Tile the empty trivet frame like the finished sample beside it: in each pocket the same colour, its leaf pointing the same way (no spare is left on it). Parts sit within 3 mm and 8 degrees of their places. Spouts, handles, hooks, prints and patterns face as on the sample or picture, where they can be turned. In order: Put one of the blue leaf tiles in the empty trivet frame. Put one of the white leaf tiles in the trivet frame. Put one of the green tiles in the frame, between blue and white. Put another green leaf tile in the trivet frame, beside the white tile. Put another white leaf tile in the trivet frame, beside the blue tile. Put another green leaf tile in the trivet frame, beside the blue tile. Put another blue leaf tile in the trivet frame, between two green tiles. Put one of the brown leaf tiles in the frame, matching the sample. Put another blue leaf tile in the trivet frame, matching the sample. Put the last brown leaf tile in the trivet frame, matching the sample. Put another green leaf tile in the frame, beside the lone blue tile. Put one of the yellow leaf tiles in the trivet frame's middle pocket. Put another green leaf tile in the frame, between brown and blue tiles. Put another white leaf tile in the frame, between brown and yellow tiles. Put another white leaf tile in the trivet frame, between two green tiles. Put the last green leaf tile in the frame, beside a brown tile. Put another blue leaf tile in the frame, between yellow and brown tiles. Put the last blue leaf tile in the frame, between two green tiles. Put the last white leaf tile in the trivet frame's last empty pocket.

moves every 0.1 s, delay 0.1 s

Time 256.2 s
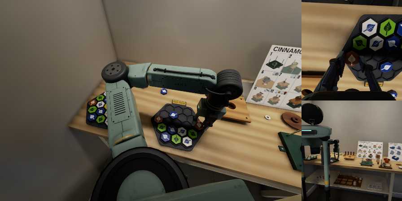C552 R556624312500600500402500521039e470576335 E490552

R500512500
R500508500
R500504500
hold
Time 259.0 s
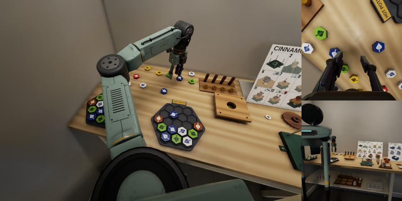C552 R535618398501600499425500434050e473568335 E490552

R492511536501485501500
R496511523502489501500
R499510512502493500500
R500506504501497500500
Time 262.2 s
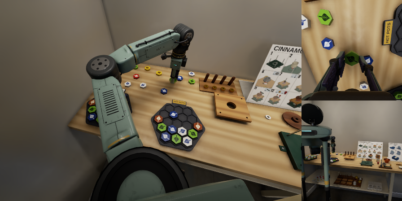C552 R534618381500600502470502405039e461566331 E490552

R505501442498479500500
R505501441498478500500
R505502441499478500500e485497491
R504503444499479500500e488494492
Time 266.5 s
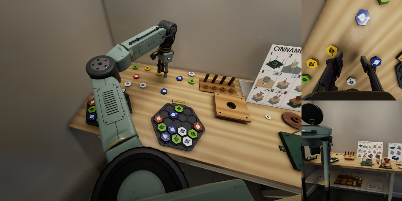C552 R518619404500600499540499408051e466567333 E490552

R491509533502498500500
R495509521
R497507511
R500504504
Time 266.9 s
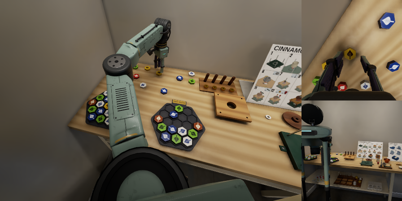C552 R515622415501600499542499409051e473568336 E490552

R500502501
hold
hold
R500506500500499500500
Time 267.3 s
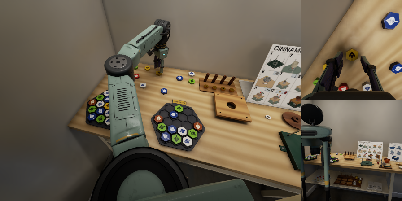C552 R514623416500600500542500409051e473568336 E490552

R500513499
R500516499
R500513500
R500508500
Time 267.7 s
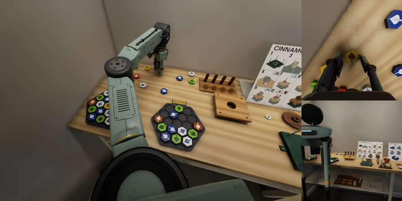C552 R514628416500600500543500410051e472571336 E490552

R500505500
hold
hold
R500499500500500500480
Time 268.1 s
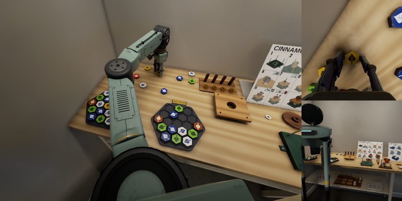C552 R514630416500600500543500410051e472572336 E490552

hold
hold
hold
hold
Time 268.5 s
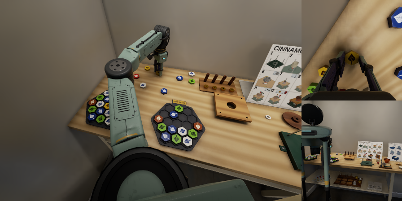C552 R514629416500600500543500410040e472572336 E490552

hold
R500499500
R500493499
R501486496
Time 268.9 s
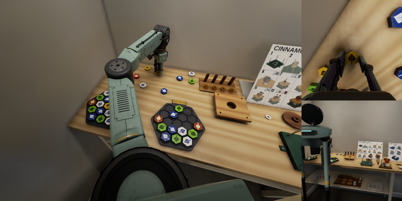C552 R514629416500600500543500410039e472571335 E490552

R503477486500498500500
R504474476500494500500e480482492
R507475462500490500500
R509481450499488500500
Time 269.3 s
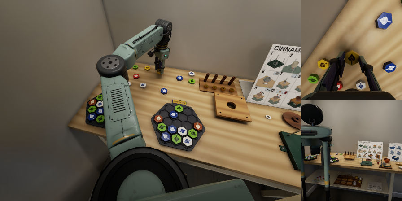C552 R516619407500600501549501413039e464565332 E490552

R511490442499486500500
R511496440499485500500e468494483
R511500440498484499500e474494485
R512500439498484499500e477493485
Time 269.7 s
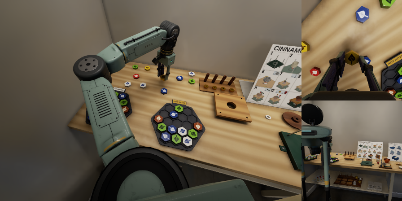C552 R521616383500600501566501425039e451563325 E490552

R512501440499484500500e481496487
R512501440499484500500e484495488
R512501440499484500500e486495489
R511500441498485499500e489493490
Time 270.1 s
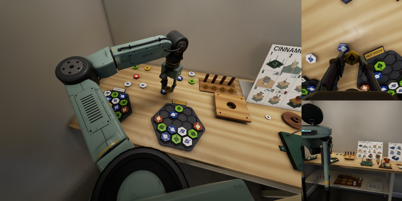C552 R525617359500600501581501441039e444561320 E490552

R511500441499485499500
R512500441499484500500
R512502442499484500500e499491497
R512504442499485500500e501491499
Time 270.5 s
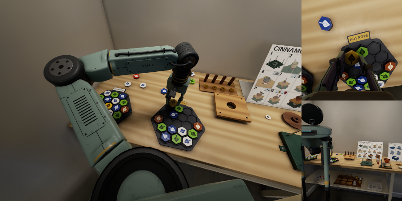C552 R529617338500600501591501458039e441558318 E490552

R509507452499486499500e502492499
R507509463499488499500
R505510477498491500500
R503509488499494500500
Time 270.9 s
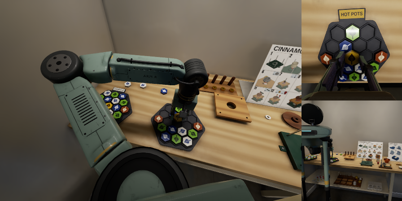C552 R533620319500600501597500476039e443555318 E490552

R501505496
hold
hold
hold
R500507500
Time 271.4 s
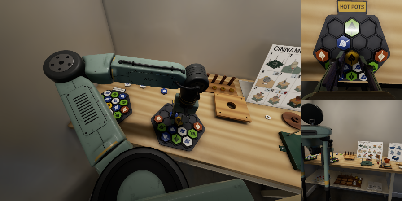C552 R533622318500600500598500479039e443555318 E490552

R500513499500501500500
R500512499
R500506499
hold
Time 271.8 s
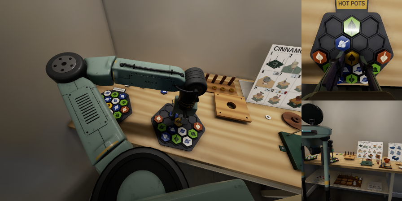C552 R533625317500600500598500478039e443557319 E490552

R500501500500500500511
hold
hold
R500501500
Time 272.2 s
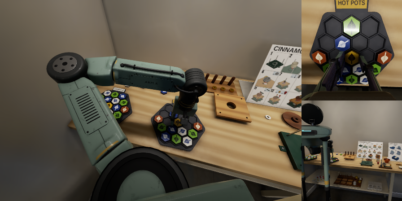C552 R533626317499600500598501478047e443557319 E490552

R500500500
R501495503
R503490507
R508485518500498499500
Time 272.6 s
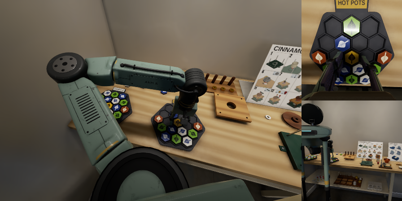C552 R533624318500600500598500478051e443557319 E490552

R513486528500494500500
R518489539500490500500e519492511
R521493546500488500500e524494514
R522497550500487500500e526497515
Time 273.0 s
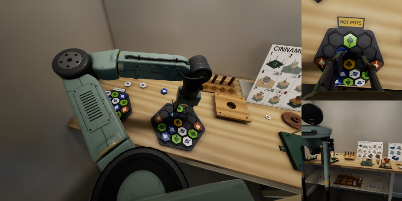C552 R539619331500600500599500488050e451554323 E490552

R522500550501486500500
R523500550501485500500
R524500551501484500500
R523500552501484500500e532503514
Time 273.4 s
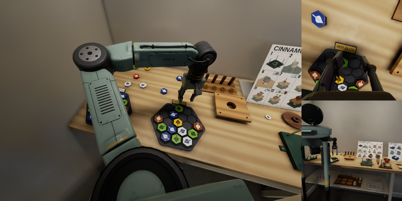C552 R547619349500600499600500505050e460555328 E490552

R523500552501485499500e534502513
R523500551501485499500e536503512
R523501551501485500500e539505511
R523502551502484500500e542506510
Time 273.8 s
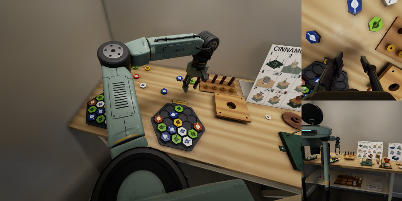C552 R557619369500600499597500526050e474556334 E490552

R523504550502485500500
R519507542501486500500
R514510532501488500500
R508510520502491500500
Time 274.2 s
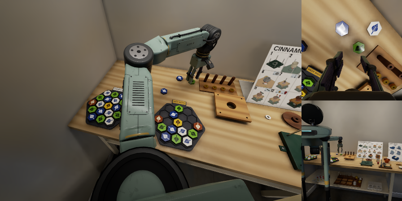C552 R566620390500600499588501548050e495561338 E490552

R504508510502495500500
R502505504501497499500
hold
R500500500500500500500
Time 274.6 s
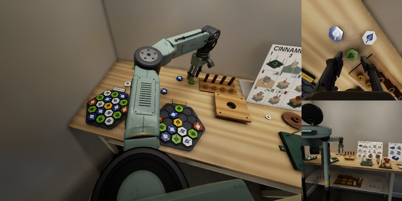C552 R568623394500600500584500554050e497563338 E490552

hold
hold
R500507500
R500514500
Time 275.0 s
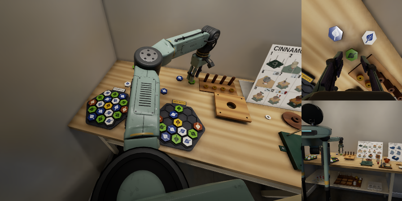C552 R568623394500600500584500554050e497563338 E490552

R500517500500501500500
R500513500e498504500
R500508500e500500500
R500504500500500500480
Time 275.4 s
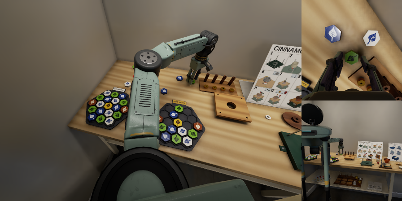C552 R568629394500600500585500553051e497565338 E490552

hold
R500501500
hold
hold
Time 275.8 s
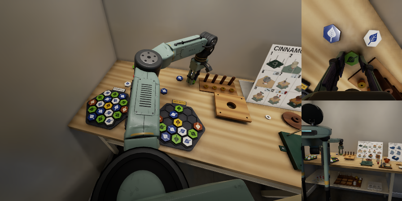C552 R568630394500600500585500553040e497565338 E490552

hold
R500499500
R499494499
R498487497500501500500
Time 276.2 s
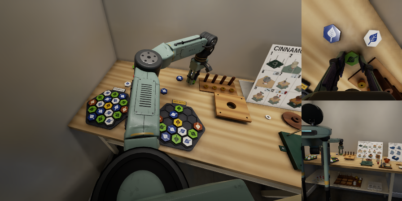C552 R568629394500600500585500553039e497565338 E490552

R492478491500506500500
R486474483500512500500
R477476472500521500500
R471482464500528500500e453485491
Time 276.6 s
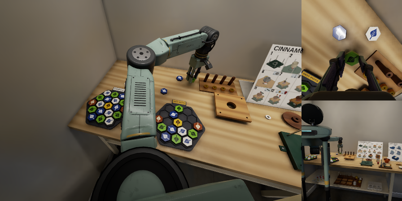C552 R564621389500600501591500543039e491561338 E490552

R467490459499532500500e452488489
R467496457498534501500e453494487
R466500456498535501500e454498485
R465501456499535501500
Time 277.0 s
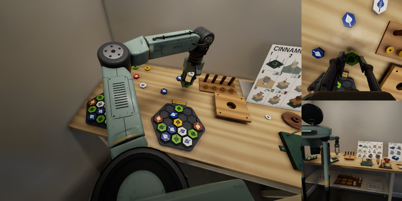C552 R551617373500600501600500498039e472557333 E490552

R465500456499535500500
R466500457499535500500
R465501456499536501500e458505477
R466501456499536501500e462504476
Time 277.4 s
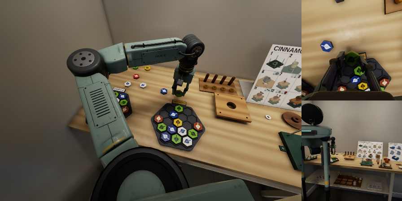C552 R535617353500600502584500446039e449558323 E490552

R466502456498536501500e462507474
R467504459498534501500e465511474
R472507465499531500500e471513476
R478509473499527500500e477512480
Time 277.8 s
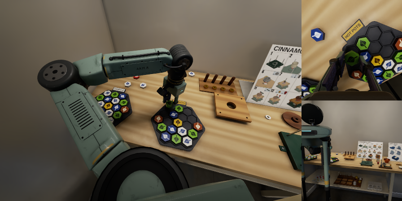C552 R522619336500600501550501413039e434562312 E490552

R487509483499520500500
R493508491499513501500
R498505497500507501500
hold
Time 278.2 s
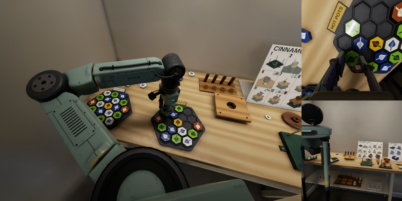C552 R518622332500600500530500405039e431565309 E490552

hold
hold
R499504499
R499509499499499499500
R499512499
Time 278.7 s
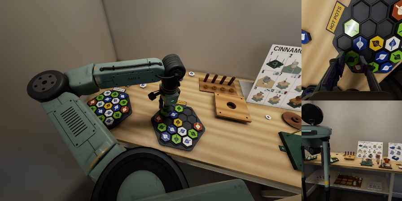C552 R518623331500600500530501405039e430566309 E490552

R499511500
R500508500
R500505500
hold
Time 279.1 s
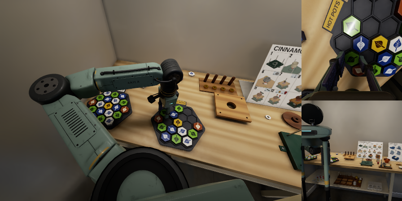C552 R518627331501600500531499405039e430568309 E490552

R500501500500500500511
hold
hold
hold
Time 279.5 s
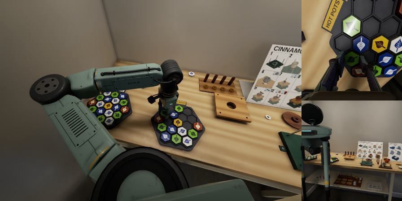C552 R518627331500600500531500405047e430568309 E490552

R500499501
R499494503
R496489506
R491485515500499500500
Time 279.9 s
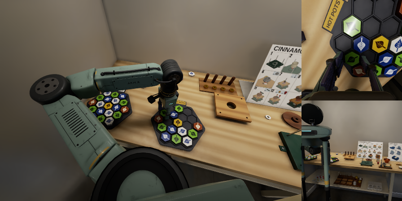C552 R517626332501600500531500405051e430567308 E490552

R485484525500497501500e497491495
R480487537500494500500e497493495
R475492545500493500500e496496495
R473497548500492500500
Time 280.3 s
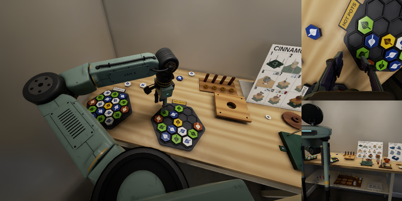C552 R512620341500600500535500406050e429565307 E490552

R473499548501492501500
R473500548501491501500
R473500549501491500500e505501506
R473502548501491500500e507500508
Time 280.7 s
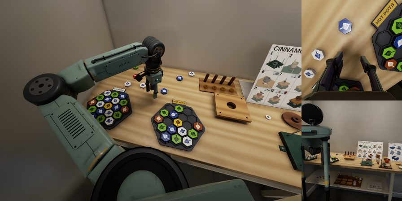C552 R501620361500600499545499411050e429566307 E490552

R474503546501492501500e509500510
R479506540501493501500e509503510
R483507532501493500500e509503510
R489508520501495500500
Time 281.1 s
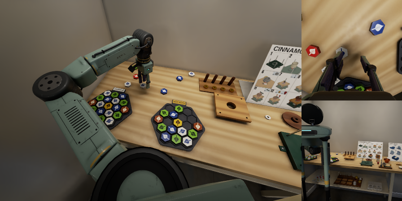C552 R490621381500600499556499417051e433567312 E490552

R494507511501497500500
hold
R500502501
hold
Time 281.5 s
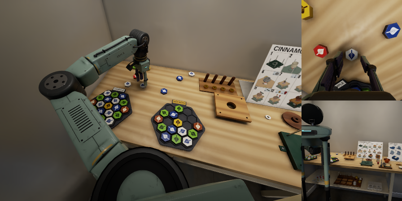C552 R488623385501600500559499420051e433568313 E490552

hold
hold
R501506501
R501512501500500501500
